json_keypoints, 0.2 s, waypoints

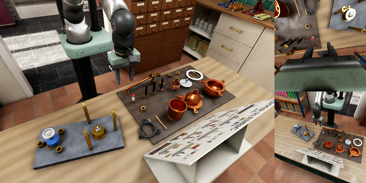R 613 38 188, 0 0 -100, -7 -100 0, 47. Base. Camera 1053 -181 588, -61 39 -69, 51 86 4
{"arm": {"points": [613.0, 37.7, 308.4, 615.3, 70.8, 188.4, 610.9, 4.3, 188.5]}, "base": [0.0, 0.0, 0.000]}

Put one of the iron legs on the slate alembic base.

{"arm": {"points": [607.9, 92.3, 306.4, 609.3, 125.4, 186.4, 606.7, 58.8, 186.5]}}
